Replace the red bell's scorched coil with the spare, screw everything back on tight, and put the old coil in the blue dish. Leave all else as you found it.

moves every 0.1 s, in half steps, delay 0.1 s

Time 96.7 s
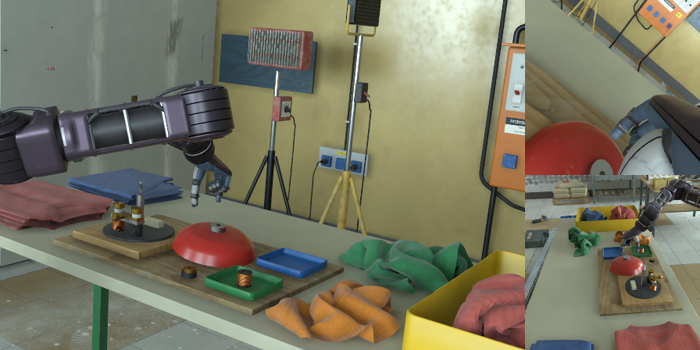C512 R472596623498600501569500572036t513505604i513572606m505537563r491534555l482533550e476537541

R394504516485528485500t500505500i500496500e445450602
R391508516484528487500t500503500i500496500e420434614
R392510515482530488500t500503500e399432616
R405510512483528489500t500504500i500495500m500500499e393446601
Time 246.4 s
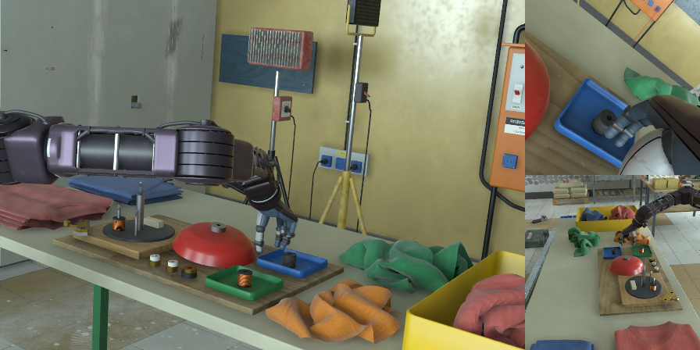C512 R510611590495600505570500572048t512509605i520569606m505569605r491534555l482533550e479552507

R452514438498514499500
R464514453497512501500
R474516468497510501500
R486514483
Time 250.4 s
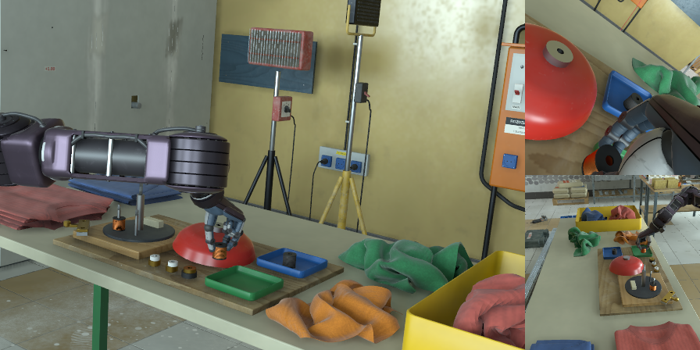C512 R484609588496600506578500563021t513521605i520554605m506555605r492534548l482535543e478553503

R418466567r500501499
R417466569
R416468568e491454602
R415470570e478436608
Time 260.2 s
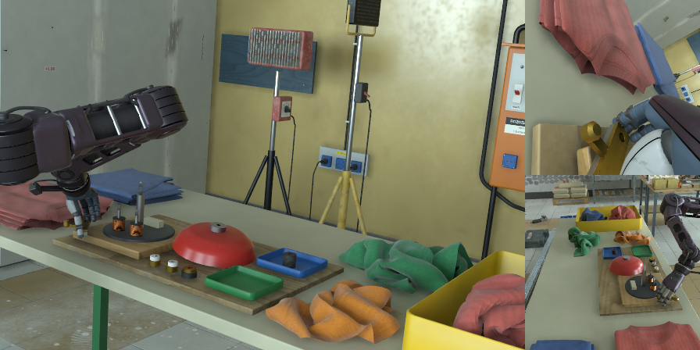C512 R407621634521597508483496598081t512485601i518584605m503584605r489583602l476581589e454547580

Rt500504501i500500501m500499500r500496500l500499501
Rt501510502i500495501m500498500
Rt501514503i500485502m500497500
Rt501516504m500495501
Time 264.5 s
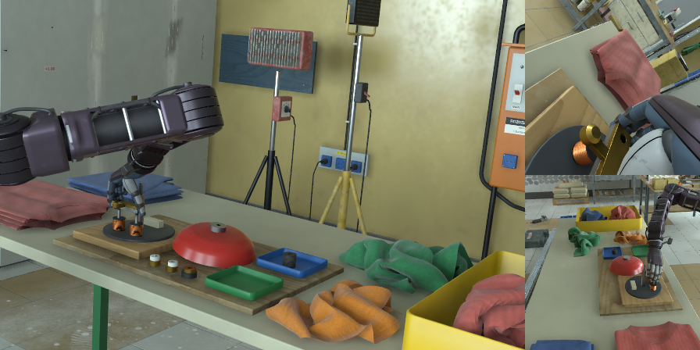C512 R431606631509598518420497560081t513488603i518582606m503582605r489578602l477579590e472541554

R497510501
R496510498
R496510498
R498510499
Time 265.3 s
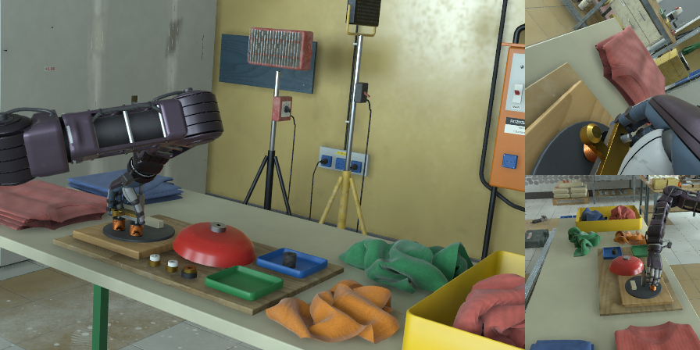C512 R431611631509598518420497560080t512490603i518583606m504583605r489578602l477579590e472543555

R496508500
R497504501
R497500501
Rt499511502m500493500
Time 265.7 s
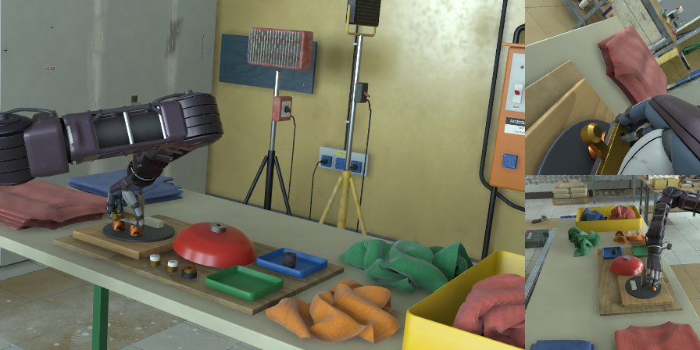C512 R431612631509598518420496560080t513490603i518583606m504583605r489578602l477579590e472544555

hold
R496500500t499509502i499491501m500495500
Rt500503501i500497501m500498500
R498500499t500499500i500501500m500501500r500501500
Rt500498500i500503500m500504500r500503500l500503499
Rt500497499i500504499m500506500r500506500l500505498
Rt501492496i500515492m500515495r500519495l500514491
Rt500487491i500519487m500516492r500522492l500517488
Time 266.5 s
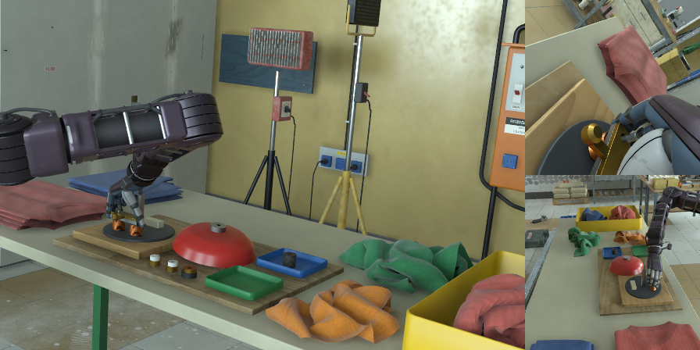C512 R431612631509598518420497560081t512485602i518588605m504588605r489582602l477582589e472545555

R497500501t498490493i500515490m500512493r500517493
Rt498496497i500504496
Rt501501500l499505496
hold
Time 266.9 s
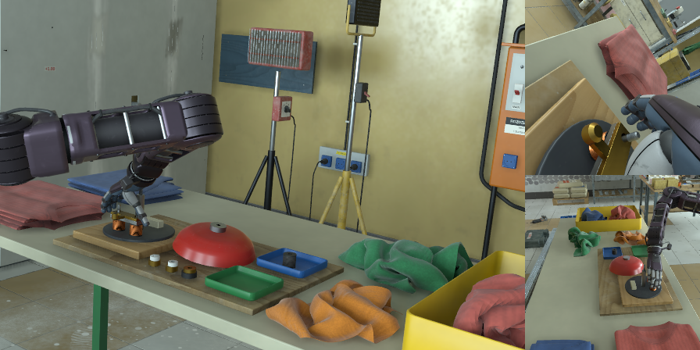C512 R431613631509598518420497560081t511475595i518604595m504602598r489602595l477595580e472545555

Rt501501500l499503497
hold
R498498499
hold
R499498497
R499496497
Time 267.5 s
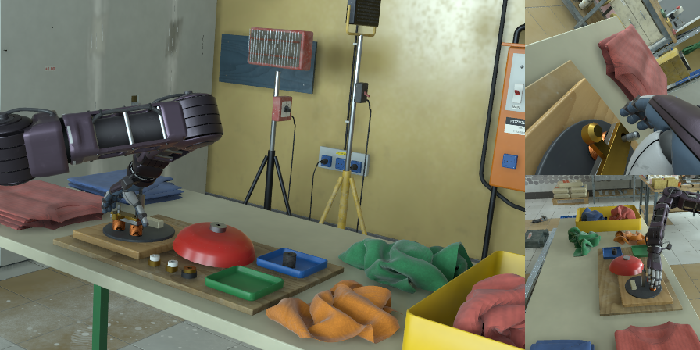C512 R431612631509598518420497560081t512477596i517602596m504602598r489603595l477597579e472545555

R499486497e499488497
R498474499
R498464499
R498456499
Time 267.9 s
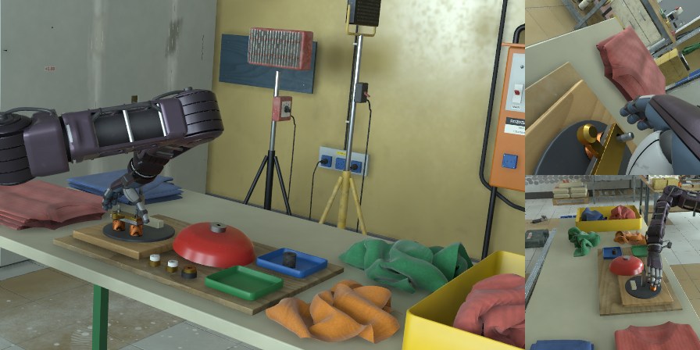C512 R431609630509598518420497560081t512477596i517602596m504602598r489603595l477597579e472542554

R494456494
R490462490
R487476486
R489490487
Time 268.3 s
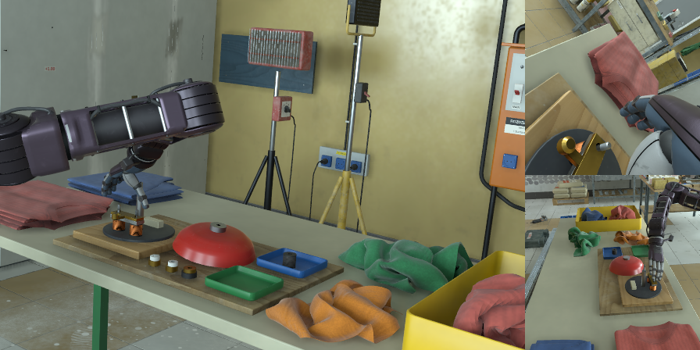C512 R430601629509598518420496560081t512477596i517602596m504602598r489603595l476597578e472538551

R491498491
hold
hold
hold
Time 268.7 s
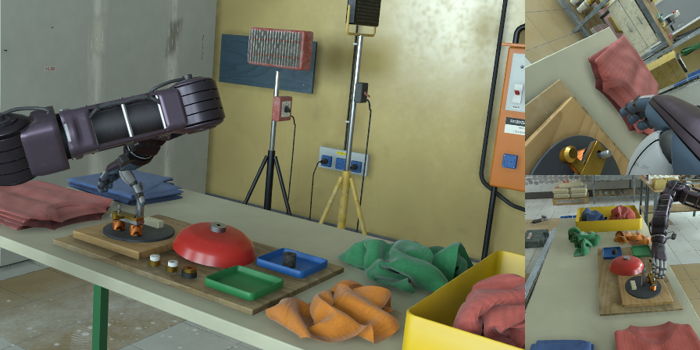C512 R429600628509598518420497560081t512477596i517602596m504602598r489603595l476598578e472537551

Rt500500501i500499501m500499500
Rt501503502i499497502m500488503r500494502l500501499
Rt502506504i497492505m500457497r500468504l501486509
Rt501510506i496489506m501443480r501438486l504456509
Rt501510506i497490506m502450463r502441465l506438487
Ri498494503r503465459l504450464
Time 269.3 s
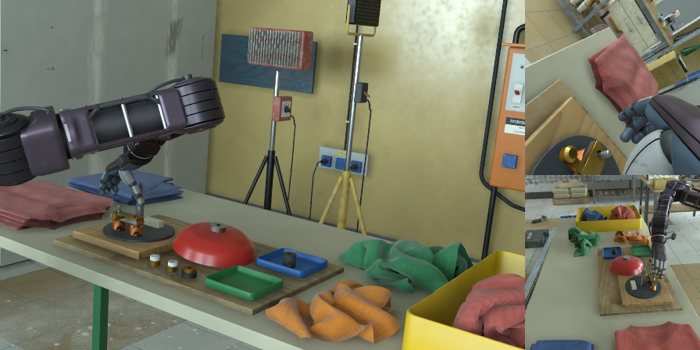C512 R429600628509598518420497560077t514484601i514593602m503552588r489555593l478569591e472537551

Rt499504501r502490473l503479464
Rt499502501r500498492l501497480
Rm500499498r500500498
Rr500500498l501500497
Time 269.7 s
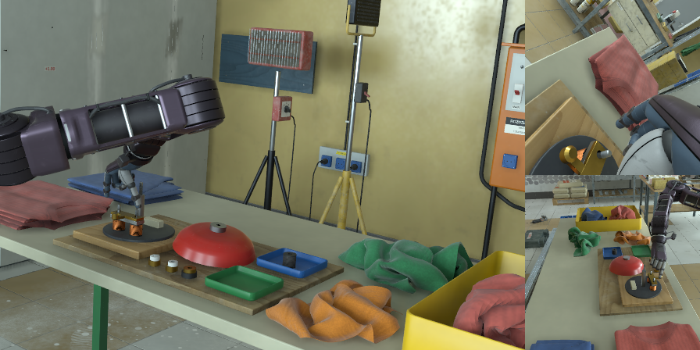C512 R429600628509598518420497560061t513489603i513589604m506537564r492534558l482533553e472537551

Rr500500498
Rl500500499
Rr500500499
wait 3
R506498489502520496500t500503501i500496501
R514500478503540495500t500516501i500483502e494452478
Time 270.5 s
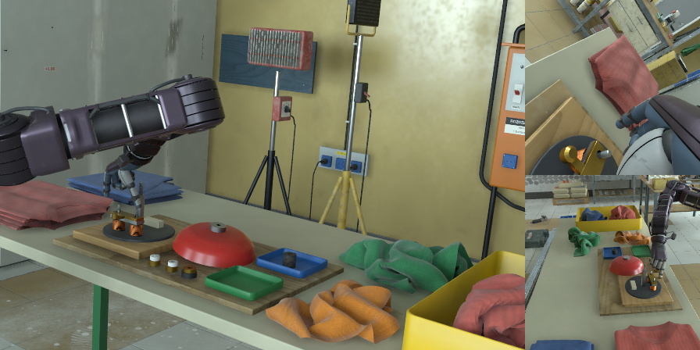C512 R430600628510598518420497560060t513490603i513589604m506536562r492534556l482533550e472535550

R521506461503550495500e507476463
R527516453503554495500i500487500e520514454
R537526447506562494500t500509500i500490500
R543532441507570492500t500503500i500496500
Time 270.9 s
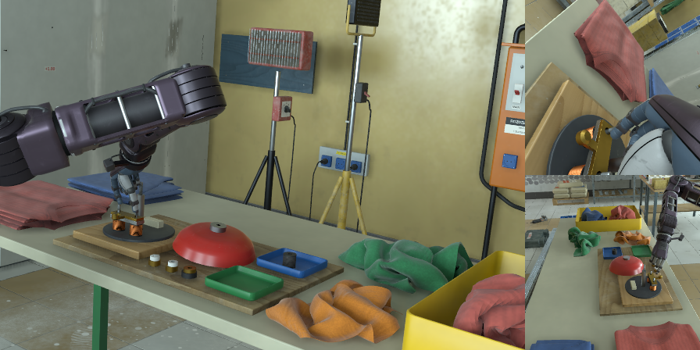C512 R435603619520597515447498585036t513505605i513572605m506536562r492534556l482533550e475536542

R547536439506576489500t500508500i500495500m500500499r500500499
R548538437504578488500t500503500i500495500m500501500r500500499
R546538441501576489500t500503500r500499500e506530501
R542538448499572490500t500503500r500500501e497518523
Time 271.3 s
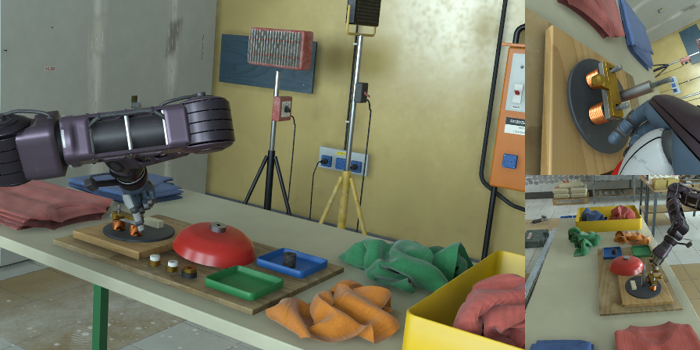C512 R446610606532595504497496600026t513512605i513565606m506537562r492534555l482533550e478546537

R530536462498564492500t500504500e489496546
R519532474497556494500t500501500i500498500e467454578
R510518485497538494500t500507499i501492499m500500499r500500499l500500499e462440575
R505506496498518495500t500502500i499500500m500499500l501500500e475462543
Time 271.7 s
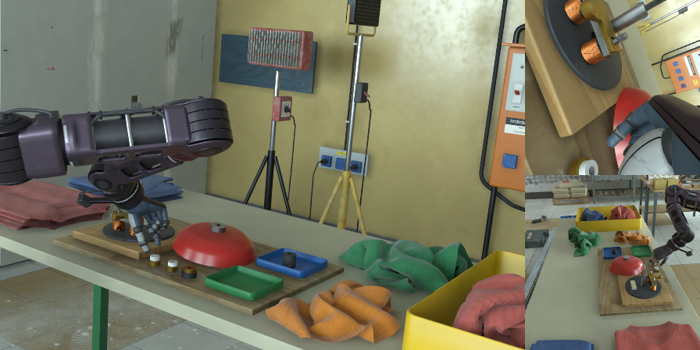C512 R451617598534594491536496593023t513514605i513563606m506537562r492534556l482533550e476543545

Ri499502500
Ri499504500
R500500500498500499500t500501500i500499500
R500508500t499505500i500495500
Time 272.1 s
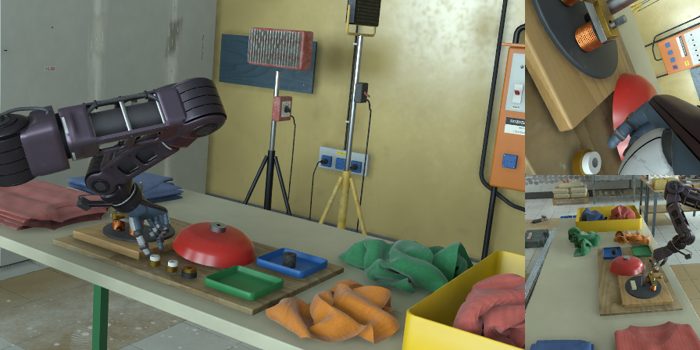C512 R452618597535593487543496590020t513517605i512562605m506536562r492534555l483533550e473538550

R500522500t499506500
R500522500t500505500i500495500
R498512499t500505500i500494500m500501500
R498502499t500505500
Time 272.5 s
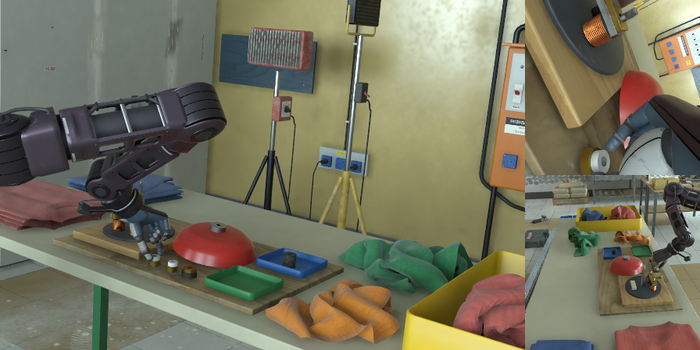C512 R453621597535593487543497590012t512522605i513557605m506536562r492534555l483533550e473541551

Ri500494500
Rt500500499i501494500
Rt501505498i501494498
Rt501511497i502490496m500500498r500501498l500500498
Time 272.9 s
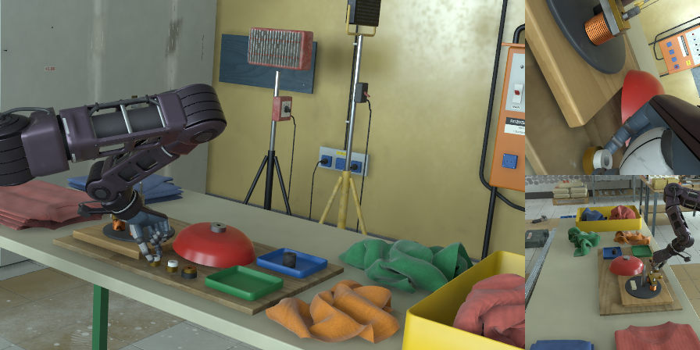C512 R453621597536593487543496590008t512524605i513553606m506537562r492534555l483533550e473541551

Rt502517495i502487494m500500497r500500497
Ri502487495
Rm500500497r500500498l501500498
Rr500500498
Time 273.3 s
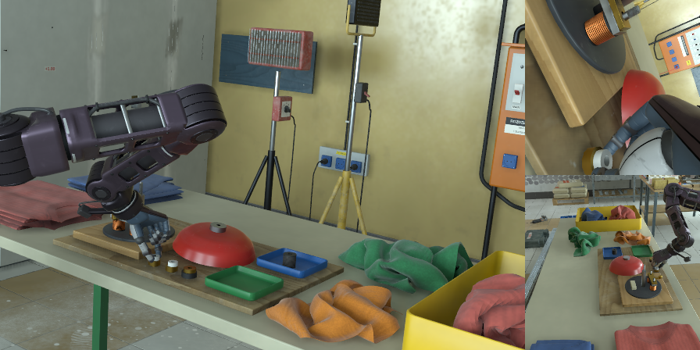C512 R453621597535593487543496590006t513525604i513551605m506537560r492534553l482533548e473541551

R497494501m500500497r500500498l500500498
R497486501
R491472504m500500497r500500498l500500498
R480458512e489466508
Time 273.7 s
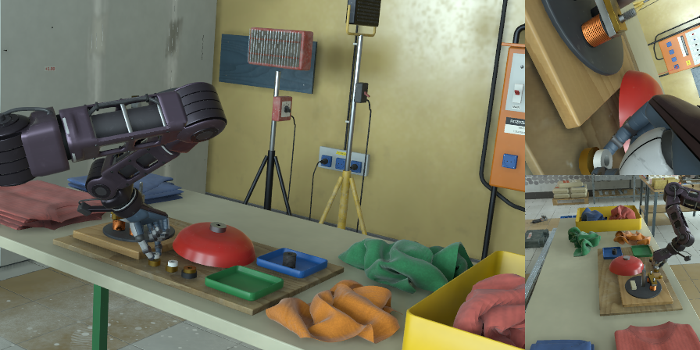C512 R452620597535593487543496590006t513525604i513551605m506537557r492534551l482533546e473540551

R462450529500496500500e469450533
R442448548m500500498r500501498l500501499e442428562
R433452566498496499500e416416580
R432460575498496499500e405422576
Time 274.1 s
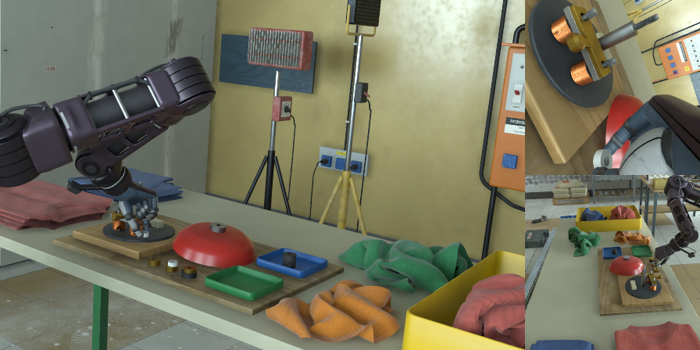C512 R444610605536593488541496591006t513525604i513551605m506537554r492534549l482533544e467530558

R437466584500494500500e416450564
R444472588e438484551
R451478587500496500500e460508544
R462484579500494500500m500501499r499501499l500501499e468516538
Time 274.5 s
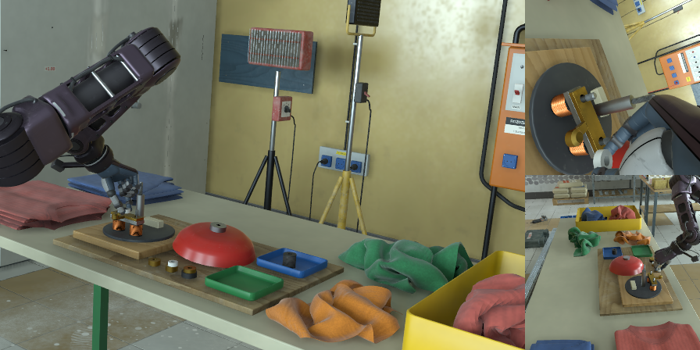C512 R432603622536592488538497592006t513526604i513551605m506537553r492534548l482534544e450520572

R472492564e472512530
R483500545502496501500
R488504526
hold
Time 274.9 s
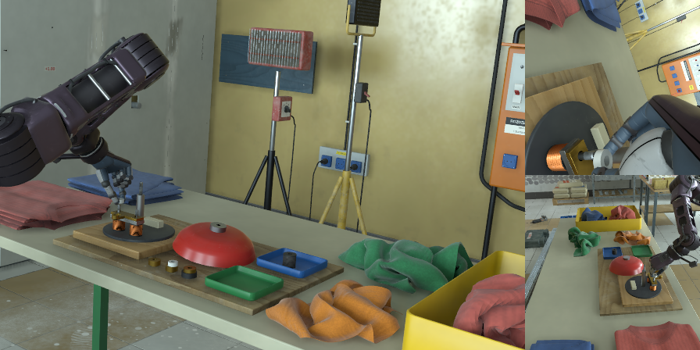C512 R426602635536593489535497593007t513526604i513551605m506538553r491535547l482535543e443523579

hold
hold
hold
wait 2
R498502499501500498500
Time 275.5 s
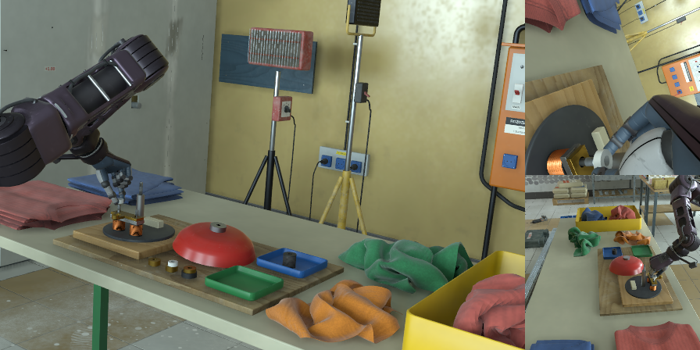C512 R426602635536593489535497593007t513526604i513551605m506538553r491535547l482535543e443523579

R498506499
R497510501
R497512501
R498510499
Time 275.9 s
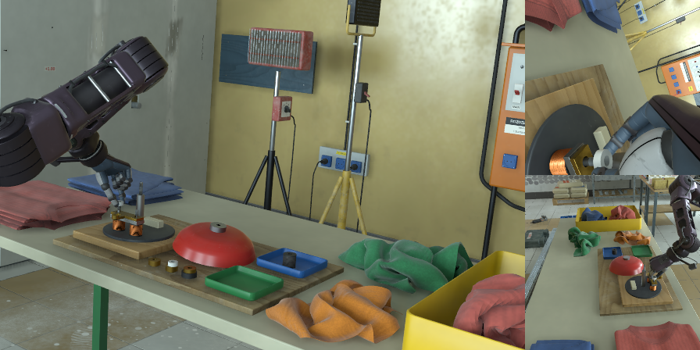C512 R426604635537592490535496593007t513526604i513551605m506538553r491535547l482535543e443524580

R498510499
R498512499
R498512499
R498510499
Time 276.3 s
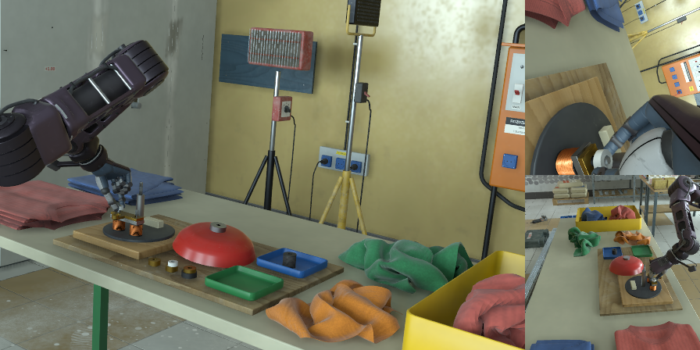C512 R427606635537592490535496593007t513526604i513551605m506538553r491535547l482535543e443526581

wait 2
Rt502514496i502488496r500501500
R497500501t501507498i501494498
Rt500499500i500501500r500499500
Rt500497500i500502500r500499500
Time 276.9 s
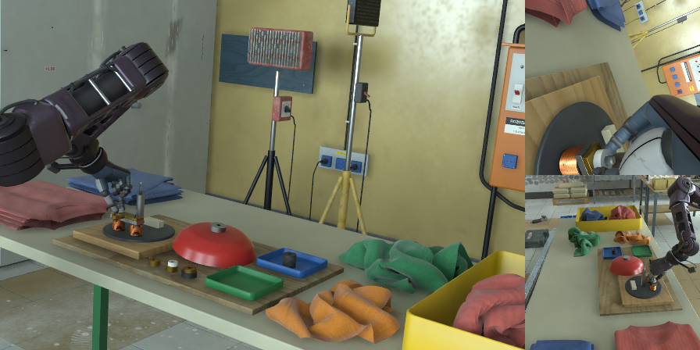C512 R427607635537592490535496593007t513525604i513552605m506538553r491536547l482535543e443527581

Rt500495500i500504500
Rt500489500i500511500m500499502r500500502l500500501
Rt501489500m500498506r500499503l500499503
R498498499t500493500m499499507r500499506l501498504
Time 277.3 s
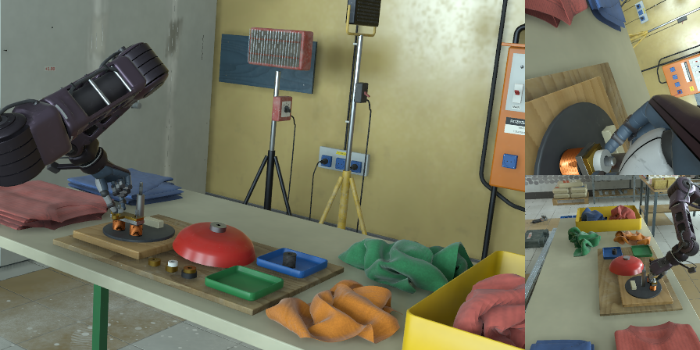C512 R426607635537592490535496593015t512520604i513557605m506538553r491535548l482535543e443527581

Rt500498500m499499506l501499504
Rm500500504l500500503
Rm500500503r500500502l500500502
Rr500500502
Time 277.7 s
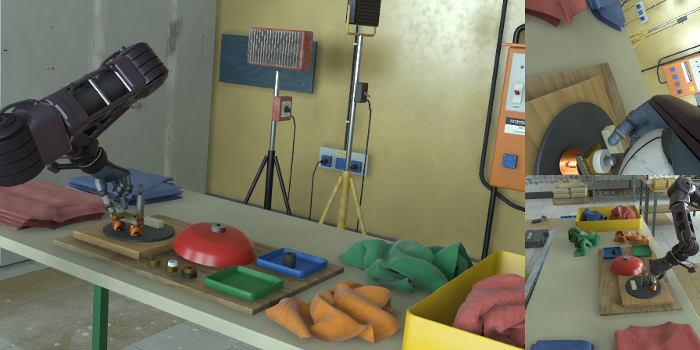C512 R426607635537592490535496593024t513514604i513564605m505536562r492534554l482533549e443527581

R498498499l500500501
R498486499l500500501
R498470499
R499462493500492500500
R501466480501482503500e521470466
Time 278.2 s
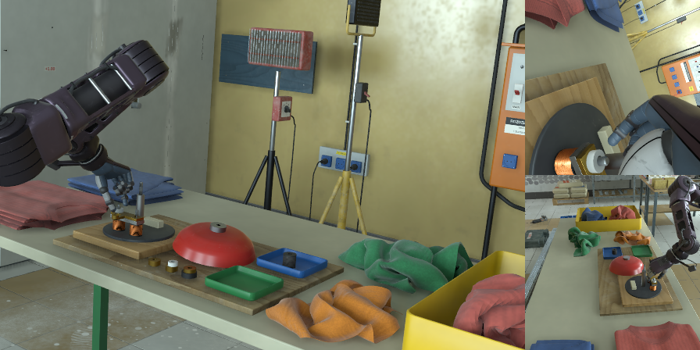C512 R427605635537592490535496593024t513514604i513564605m505536562r492534555l482533549e443525580

R512476461500472504500e541472449
R523490440500466504500e559482432
R533504422499462506500e588510413
R539518414499460506500e612548392
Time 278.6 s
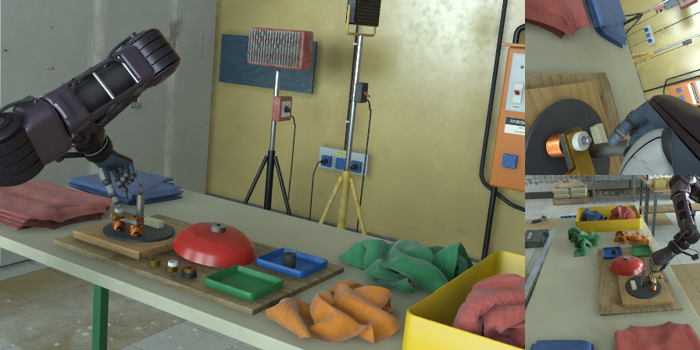C512 R430600626536593498515497599024t513514604i513564605m505536562r492534555l482533550e456521565

R547528414497456505500e615578376
R552534417497454505500e601590355
R555538423496456507500e575592348
R559544429496456507500e549588349
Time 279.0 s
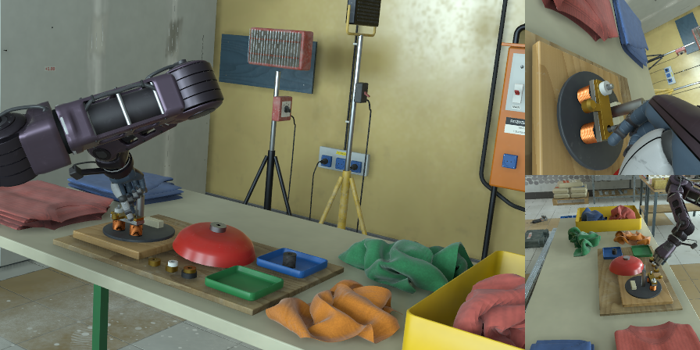C512 R438605611532595506487498599024t513514604i513564605m505536562r492534555l482533550e473533545

R556548442495458504500e526572371
R549550456496460503500e510554405
R535544473496464503500e503532445
R521536486496468503500e501520473
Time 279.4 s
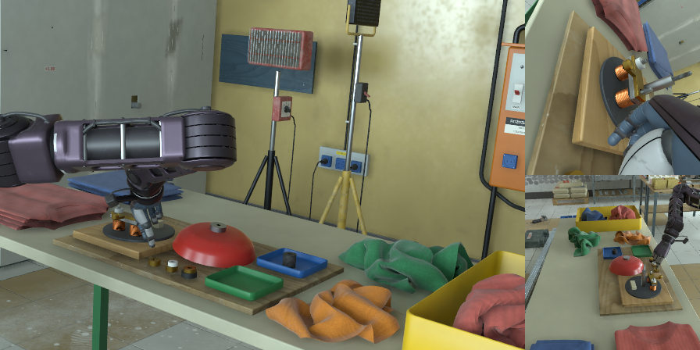C512 R449615599525596512458499591024t513514604i513564605m505536562r492534555l482533550e480548519

R509524496497480501500e500512496
R503510499498490499500e500504500
hold
hold
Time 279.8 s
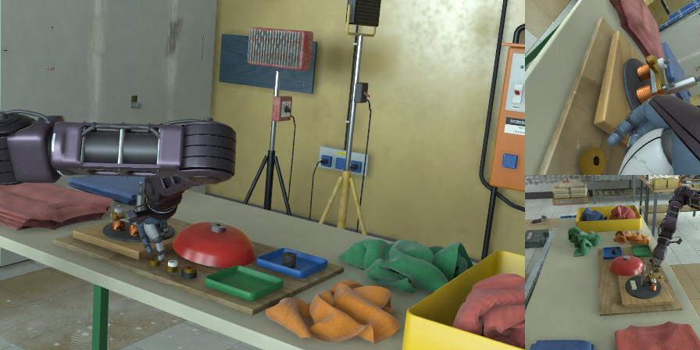C512 R453620597521597514445500583024t513514604i513564605m505536562r492534555l482533550e480551516

R497502501t500501500i500499500
R495514502t500505500i500495500e501516503
R495524502e502526501
R497520501t500505500i500495500
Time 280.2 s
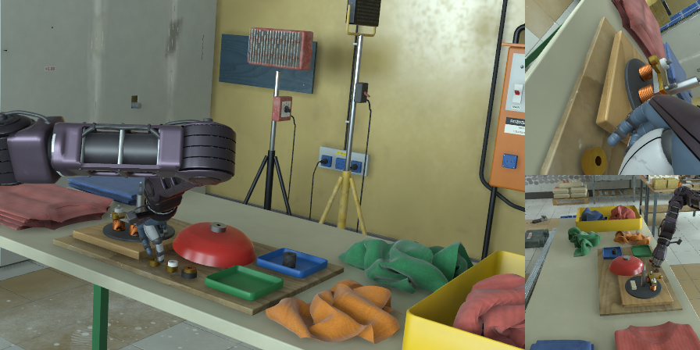C512 R452622597522597514444500583021t513516604i513562605m505536562r492534555l482533550e480554516

Rt500504500i500496500
Rt500504500i500496500
Rt500504500i500496500
Rt500504500i500495500
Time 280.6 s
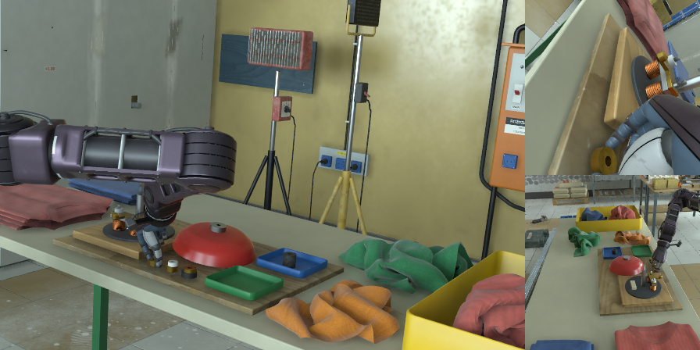C512 R452624597522597514444500583014t513520604i513558605m505536562r492534555l482533550e480554517

Rt500499500i500495500
Rt500504499i500495499
Rt500511497i501491497m500500498r500500498l501500498
Rt501517495i502488495m500500497
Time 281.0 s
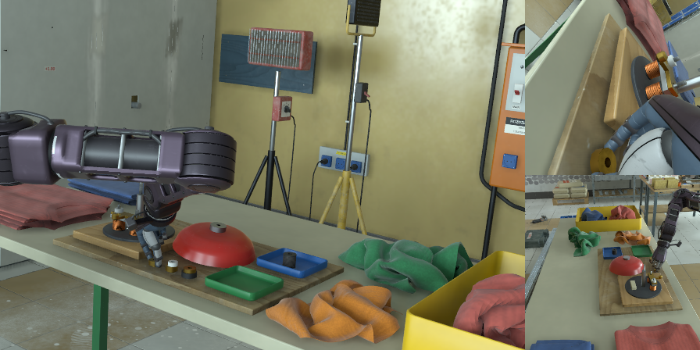C512 R452624597522597514444500583012t513521604i513554605m505536562r492534555l482533549e480554517

Ri502488496r500500497
R497498501t502516496i502486496m500500497l501500498
R497492501t502515496m500500497r500500498
R495480502500498500500r500500498l500500498
